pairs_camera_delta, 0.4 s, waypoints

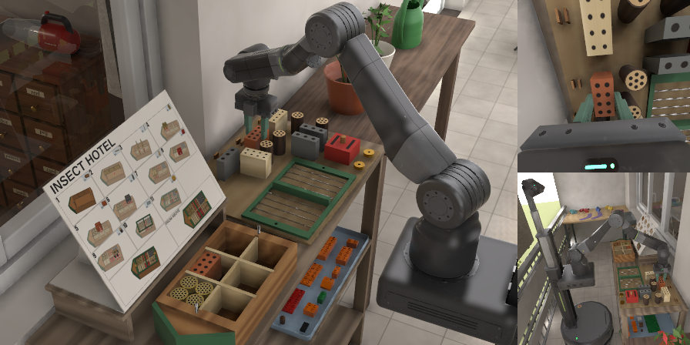R -6 -112 2026, 0 82 58, 87 28 -40, 37. Base. Camera 1995, 0 -82 -58

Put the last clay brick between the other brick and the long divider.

position x=+0 y=-6 z=-4 grip=-10 | base forward=+0 left=+0 turn_left=+0.0
